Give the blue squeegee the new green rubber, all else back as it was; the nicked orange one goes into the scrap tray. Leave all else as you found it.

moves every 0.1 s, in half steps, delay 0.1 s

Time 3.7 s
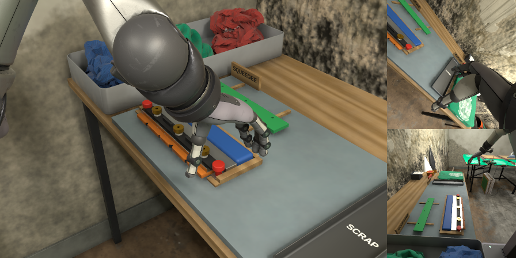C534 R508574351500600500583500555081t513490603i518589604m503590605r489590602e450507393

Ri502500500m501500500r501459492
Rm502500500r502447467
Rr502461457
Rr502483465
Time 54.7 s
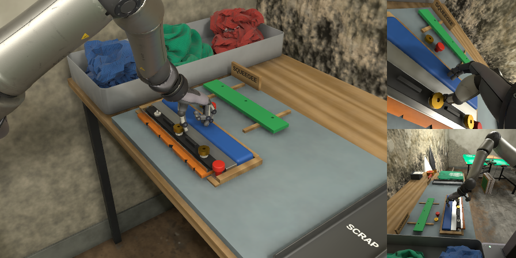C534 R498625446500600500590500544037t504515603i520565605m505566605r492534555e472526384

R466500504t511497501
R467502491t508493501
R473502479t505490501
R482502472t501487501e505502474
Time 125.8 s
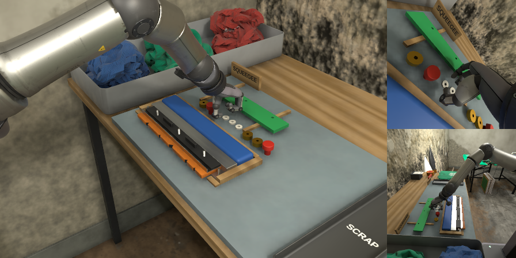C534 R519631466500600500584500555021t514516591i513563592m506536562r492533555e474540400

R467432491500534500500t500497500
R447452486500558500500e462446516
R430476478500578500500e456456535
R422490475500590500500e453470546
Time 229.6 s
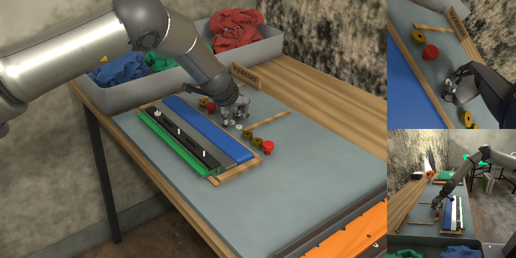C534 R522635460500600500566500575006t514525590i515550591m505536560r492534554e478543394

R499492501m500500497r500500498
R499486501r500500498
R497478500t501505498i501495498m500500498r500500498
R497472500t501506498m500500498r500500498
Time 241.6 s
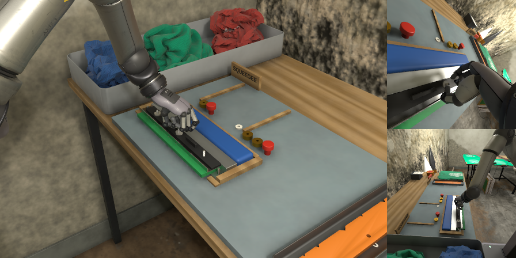C534 R489626442500600500593500462012t514522591i514557592m506536562r491534555e456521409

R499486499
R499492499
hold
hold
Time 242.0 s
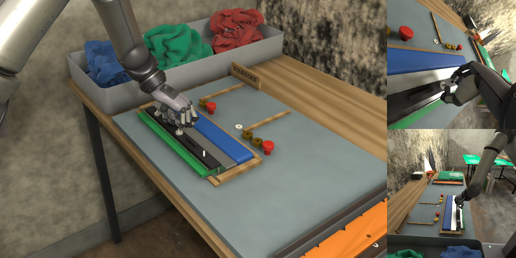C534 R489624442500600500593500462012t514522591i514557592m506536562r491534555e455519407

hold
R511496505500488500500
R527494509500474500500
R547494517500454500500e519502477
R564496523500438500500e529506470
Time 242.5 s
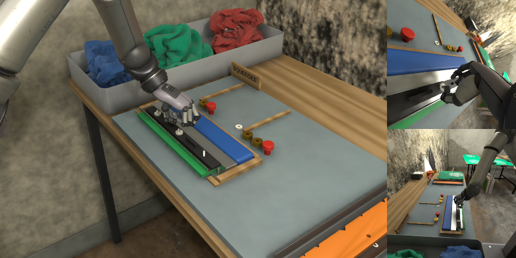C534 R490623442500600500594500467012t514522591i514557592m506536562r491534555e455519407

R581498528500422500500e539510462
R593498530500412500500e543516458
R598498533499406499500e547524457
R597498532499406499500e547530462
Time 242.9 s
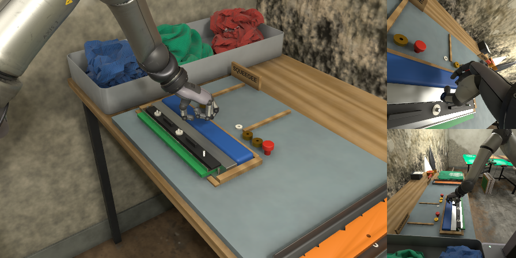C534 R502623447499600500600501506012t514522591i514557592m506536562r491534555e461520401

R585500526500416500500e538532475
R571498524501430499500e534532482
R560498521501440499500e544542462
R551506521503448497500
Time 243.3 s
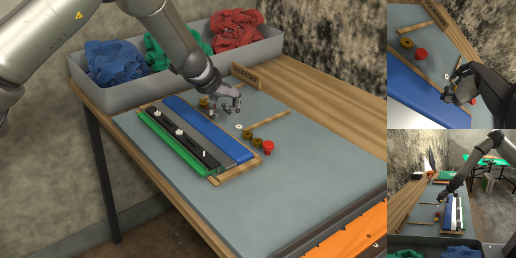C534 R517623451499600499586502551012t514522591i514557592m506536562r491534555e467525397

R549518519501454499500
R538526509501466499500
R523528502
R508520500
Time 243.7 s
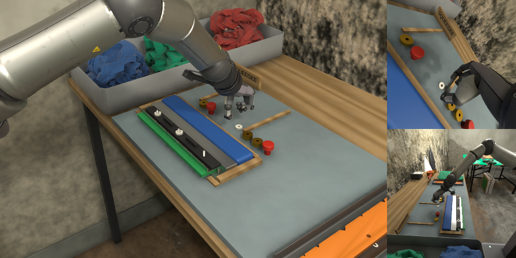C534 R525626454499600500569501572012t514522591i514557592m506536562r491534555e477537387

hold
hold
R497500500500498500500
hold
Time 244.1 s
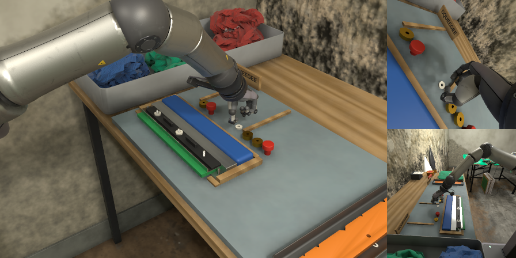C534 R526629454500600500567500574012t514522591i514557592m506536562r491534555e479540386

hold
hold
hold
R497508500
R497518500
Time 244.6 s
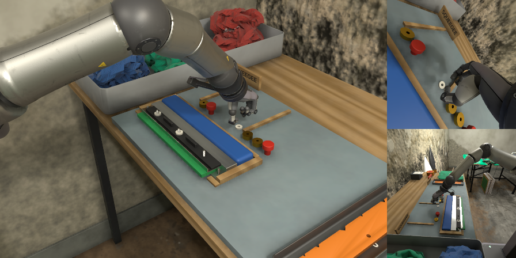C534 R526629454500600500566500575012t514522591i514557592m506536562r491534555e479541386

R497528500
R499532501
R499526501
R499518501500500497500t501504500i501495500
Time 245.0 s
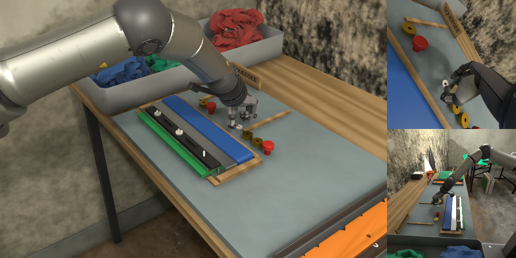C534 R526633454499600500566501575012t514522591i514557592m506536562r491534555e479542387

hold
Ri501495500
Rt500502500i500495500
Rt500502500i501495500
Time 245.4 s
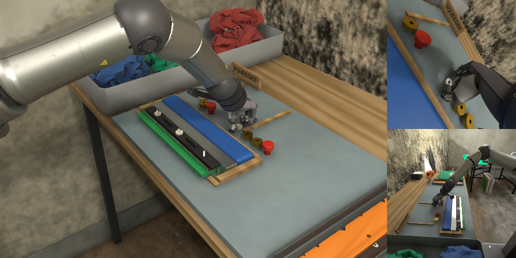C534 R526635454501600500566500575007t515526591i515553592m506536562r491534555e479543390

Rt500499499i500498499
Rt500502498i501497497m500500499r500500499
Rt500502498m500500497r500500497
Rt500504498i500495498
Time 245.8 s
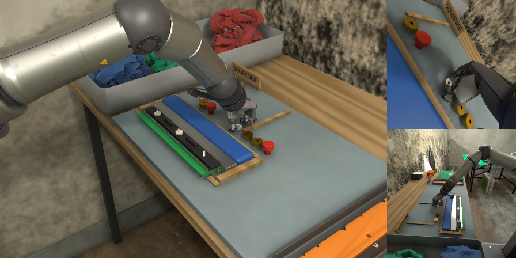C534 R526635454501600500566500575006t515525591i515551592m506536562r491534555e479543390

Rt500504498i500496499m500500497
R497498500m500500497r500500498
R497496500t501505499i501496499r500500498
R497492500t501506498i501495498m500500497r500500498
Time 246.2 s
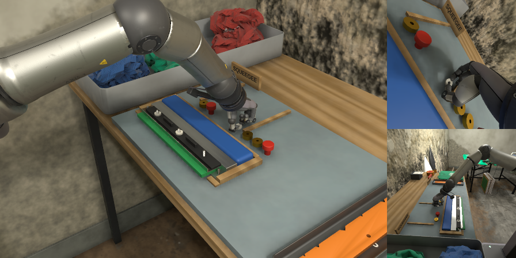C534 R526635454501600500566500575005t514526590i515550591m506537558r491534552e479542390

R499484501
R499478501t501507497i501494498m500500497r500501498
R499472501
R497470500
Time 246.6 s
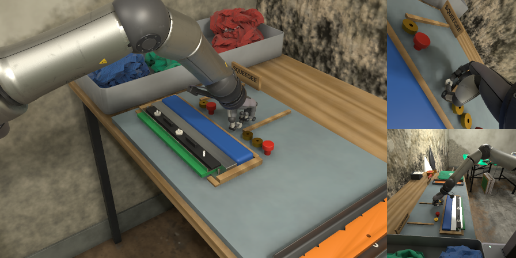C534 R526633454500600500566500575005t515526591i516549591m506537555r491534550e479542389

R497472500m500501499r500501498
R497474500
hold
hold
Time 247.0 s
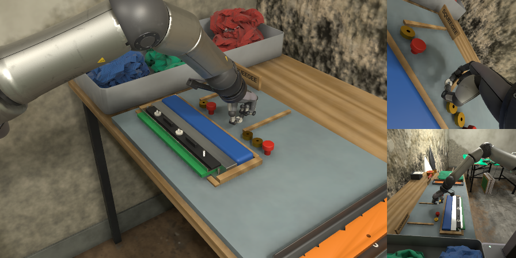C534 R526629454501600500566500575005t515526591i516549591m506537553r491536548e478540387

hold
hold
hold
Re507510484
Re512520476
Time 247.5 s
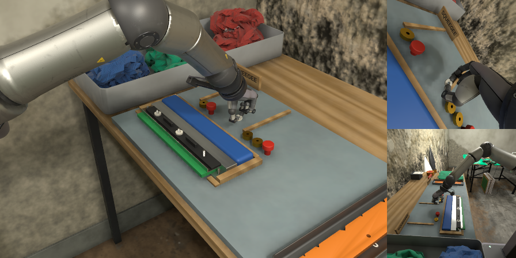C534 R526628454501600500566500575005t515526591i516549591m506538553r491536547e478539387

R497494500
R497478497500502500500
R491464492500510500500e494476483
R478462476500528500500e477444498
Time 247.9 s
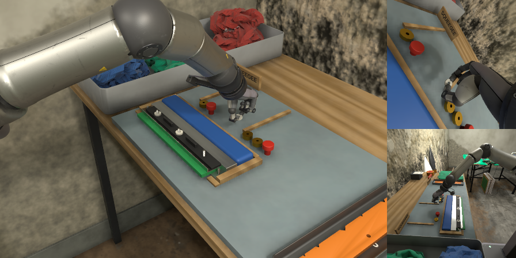C534 R526627454500600500567500575005t515526591i516549591m506538553r491536547e480541383

R465470456500548500500e462422514
R452480435500568500500e456418511
R443488418500584500500e462434497
R437494407500596500500
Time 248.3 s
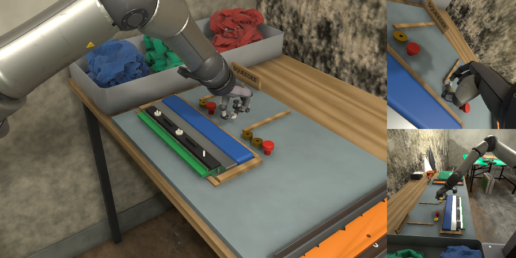C534 R520622447500600499584501554005t515526591i516549591m506538553r491536547e475531384

R436496402501600499500t501508496i500496499
R436498405501600499500
R437498409500596500500
R443502421499584501500
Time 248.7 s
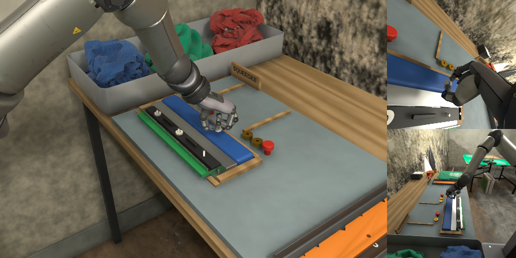C534 R511622431500600501600500503005t515526591i515549592m506538553r491536547e471523381

R452506432499570501500
R465512453497550500500
R478518471497532500500
R488516486
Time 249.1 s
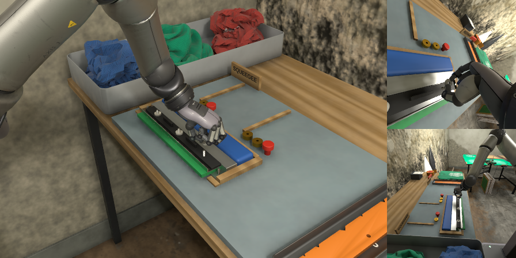C534 R504623421500600500594500466005t515526591i515549592m506538553r491536547e469521382

hold
R497502500500502500500
Re506504494
hold
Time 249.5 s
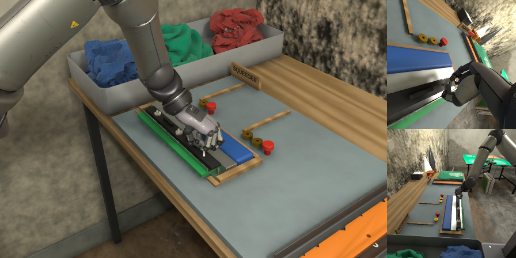C534 R503625420500600500593500462005t515526591i515549592m506538553r491536547e469522383

hold
R499500501
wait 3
R499500501
R499504499
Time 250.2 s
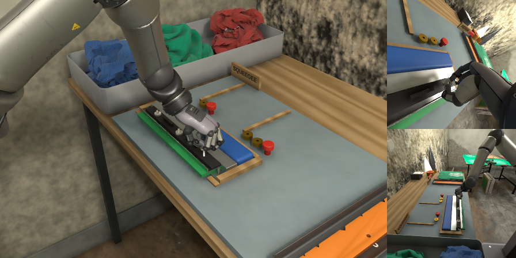C534 R503625420500600500592500462005t515526591i515549592m506538553r491536547e470522383

R499506499
R499508499
R499508501
R499508501
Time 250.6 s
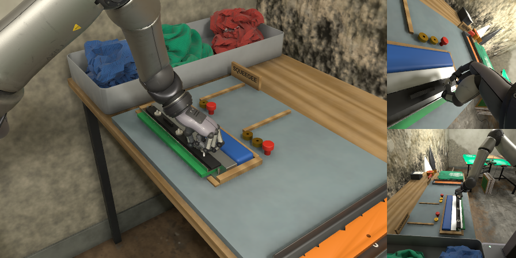C534 R503626419500600500593500462005t515526591i515549592m506538553r491536547e470523383

R499512501
R499514501
R499518501
R499520499t502506498i501496499
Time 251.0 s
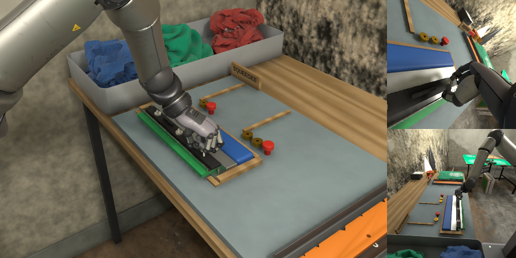C534 R503626420500600500593500462005t515526590i515550591m506538553r491536547e470523384

Rt500502500i500498500
Rt499499500i500500499
Rt499498499i500502499
Rt500496499i500503499
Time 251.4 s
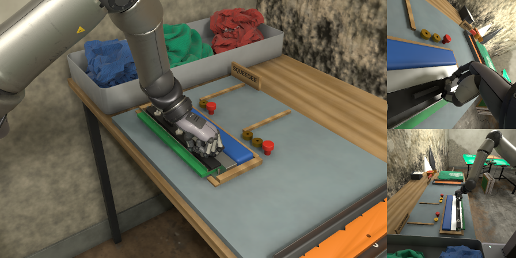C534 R503629420500600500593500462006t514525590i515550592m506538553r491536547e471525385

Rt500495500i500504500
R499498501t500498500i499505500m500499503r500499502
Rt500500501m500500505r500499504
Rm500500505r500499504
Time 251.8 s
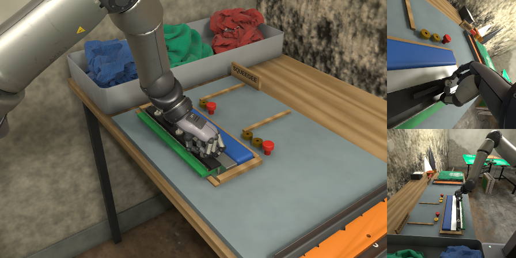C534 R503629420500600500593500462012t514521590i515555591m506537554r491535548e471525385

R499496501m500500505r500499505
R499494501m500500504r500499504
R499488501m500499504r500499504
R497482500
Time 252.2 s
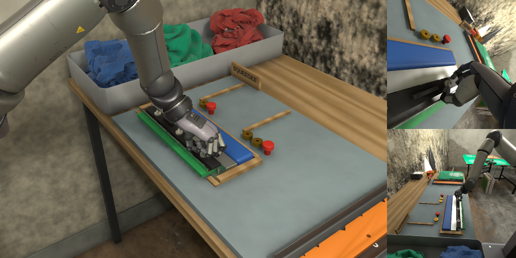C534 R503629420500600500593500462012t514522591i514556591m506537561r491534554e471525385

R497476500
R497474500
R499480501
R499486501
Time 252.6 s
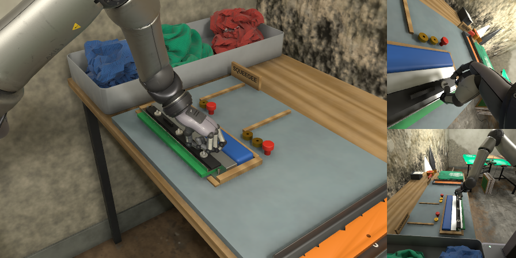C534 R503625419500600500592500462012t514522591i514556591m506536562r491533555e470523383

R499492501
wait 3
Rt500500501i500502503
Rt500495507i500508509m499501510
Rt500483513i501520514m498512529
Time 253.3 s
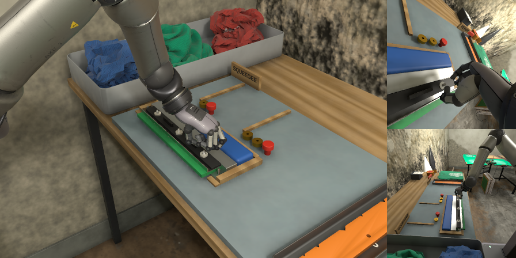C534 R503624420500600500593500462012t514522591i514557592m506536562r491533555e469522383

Rt500474512i504527510m499538540
Rt499474506i505521504m500549532
Rt498482500i505510500m501542515
Ri503506499m501524502
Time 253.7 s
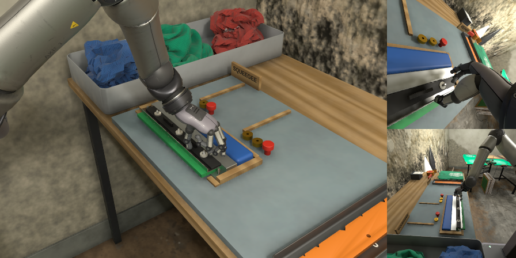C534 R503624420500600500593500462064t514498604i517584605m504566603r491533555e469522383

hold
hold
hold
hold
hold
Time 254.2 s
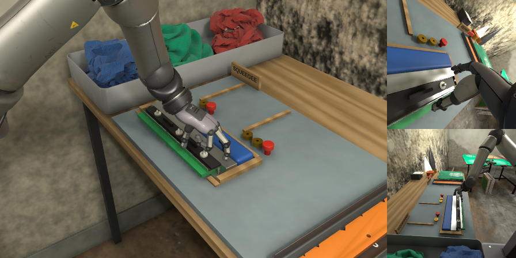C534 R503624420500600500593500462081t512490603i520590604m505590605r491533555e469522383

hold
R504484504500496500500t500514501i500492501m501491500
R514472508500492500500t500517501i500488501m501487500
R539470520500480500500t500516501i500486501m500488500
R563478533500468500500t500514500i500488500m500488500
R590488545500456500500t500507500i500488500m500488500e521524487
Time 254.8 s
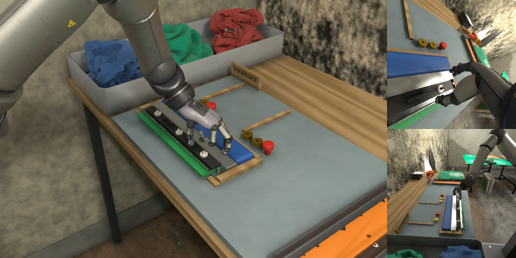C534 R505621421500600500594500466061t512504604i520578605m506578605r491533555e469520381

R604494553500448500500t500507500i500489500m500488500
R609496554501446499500t500503500i500501500m500499500
R603500551501446499500t501508500i500499500m500499500r500500499
R587508542501456499500t500499500i500499500m500499500r500501500
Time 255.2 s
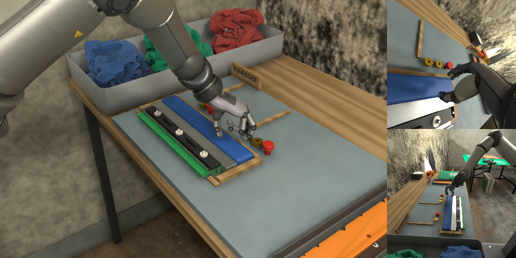C534 R521620429499600500600501492041t512513604i520566606m505566605r491533555e472525380

R567518534501464499500t500502500i500494500m500496500
R542524523501478499500t500499500i500497500r500500501
R520524514t500503500m500499500
R506518506t500508499i500497499m500497499r500500499
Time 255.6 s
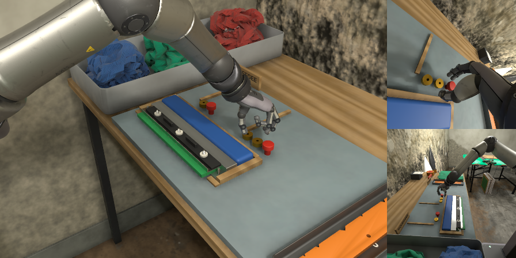C534 R533622434499600500599501514037t513515604i520564606m505565605r491534555e476532382

Rt500501500i500498500m500499500r500500499
Rt500498500i500499500r501500500
Ri500501500r500500501
hold
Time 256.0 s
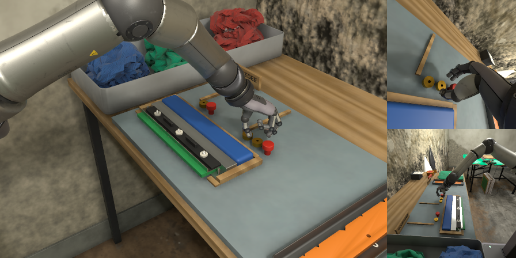C534 R534625435500600500599500515032t513518604i520562605m505563605r492534555e477534383

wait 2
R497506500
R497514500
R499524501499500499500
R499530501t500504500i500496500m500496500e507520507
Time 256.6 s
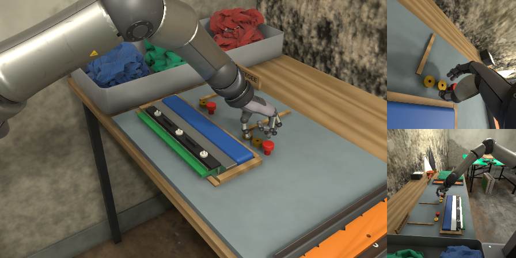C534 R534626435500600500599500515035t513516604i520563605m505564605r491534556e477535383

R499526501t500505500m500495500
R497518500i500496500m500495500
R497510500t500504500i500496500m500495500
Rt500503500i500496500m500495500
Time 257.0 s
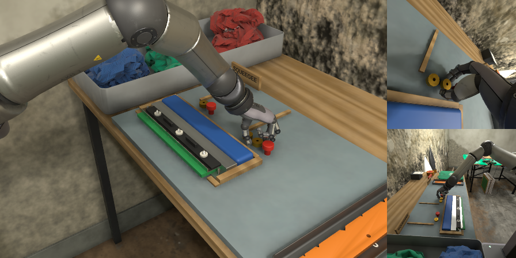C534 R535630435500600500599500515027t513520604i520559605m505559605r491534556e478538384

Rt500503500i500496500m500495500
Rt500498500i500496500m500495500
Rt500498500i500495500m500501500
Rt500503500i500499500m500499500
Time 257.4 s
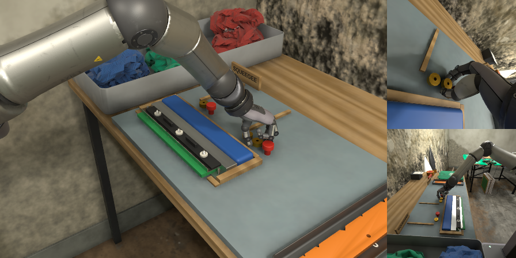C534 R534631435500600500599500515022t513521604i520555605m505555606r491534556e478538384

Rt501511498i499499499m500498498r500500498
R499496501t501514497i499499499m500495498
R499490501t501509498r500500497
R499480501t500509498i500495499
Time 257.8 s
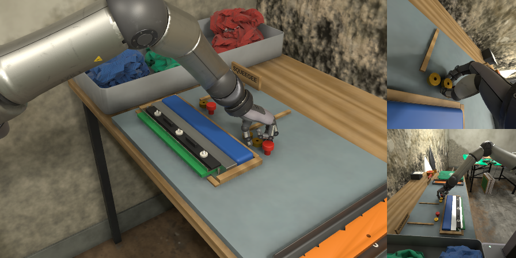C534 R534631435500600500599500515020t513523604i520555605m505555605r491534554e478538384

R497468500t500508498r500500498
R497458500r500500498
R497466500t500509498m499494498r500500498
R497478500
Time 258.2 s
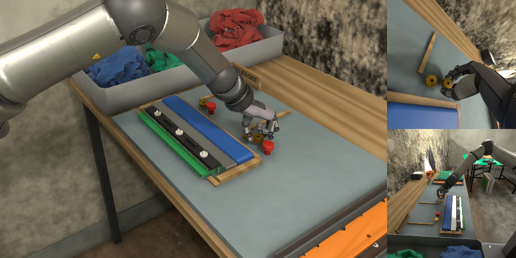C534 R535627435500600500599500515019t513523604i520555605m506555605r491534552e478536383

Ri499496499r500500498
hold
hold
R494482500500498500500m500495499r500501498
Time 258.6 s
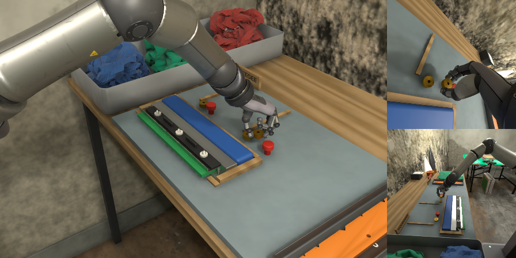C534 R535625435500600500599500515019t513522604i520555605m505554605r491534550e477534383

R489466497500492500500
R466462487500476500500
R437468473500456500500e484460430
R411480460500438500500r500501499
